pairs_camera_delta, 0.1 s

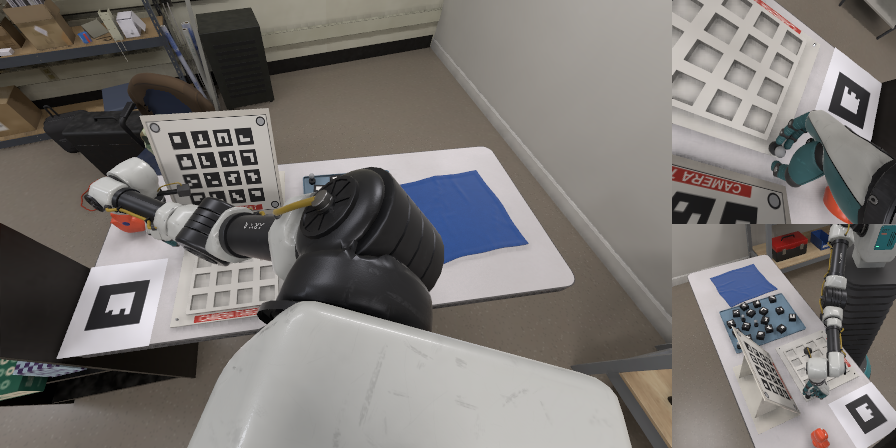R -447 14 786, 2 8 100, -6 99 -8, 26, tips 15 27 124, 24 67 125, 6 67 125, -10 40 66, -21 39 60. Base. Head -75 57. Camera 724, 1 -54 -84

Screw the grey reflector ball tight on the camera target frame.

position x=+0 y=+0 z=+0 rotation rx=+0.1 ry=-15.9 rz=-24.8 grip=+1 thumb thumb_x=+0 thumb_y=+0 thumb_z=+0 index index_x=+0 index_y=+0 index_z=+0 middle middle_x=+0 middle_y=+0 middle_z=+0 ring ring_x=+0 ring_y=+0 ring_z=+0 little little_x=+0 little_y=+0 little_z=+0 | head pan=+0.1 tilt=+0.0
